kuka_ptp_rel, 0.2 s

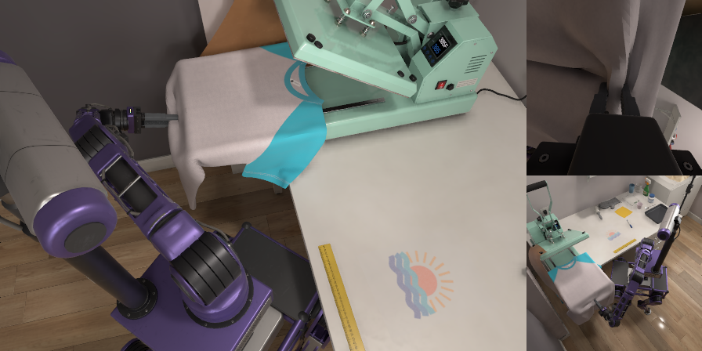R joints -79 80 -14 49 -47 94 42, 382 465 74, 68 -67 -30, 21 -21 95, 18. Torso joints 68. Camera -109 -265 1033, 42 33 -85, 55 -83 -6

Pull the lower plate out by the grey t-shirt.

GRIP(41.7)
